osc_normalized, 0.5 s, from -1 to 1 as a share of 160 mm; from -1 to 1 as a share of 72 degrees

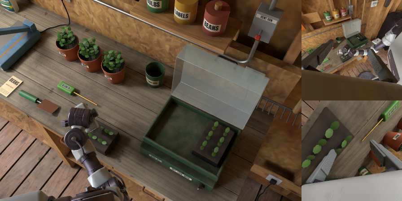R 579 -190 98, 48 -8 -88, 85 31 43, 102. L 352 81 628, 20 -90 -38, -96 -11 -25, 104. Camera -82 -305 1237, 51 -11 -85, -24 -97 -1

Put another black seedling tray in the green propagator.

[-0.100, 0.248, 0.005, 0.000, 0.000, 0.000, -1.00, 0.000, 0.000, 0.000, 0.000, 0.000, 0.000, -1.00]
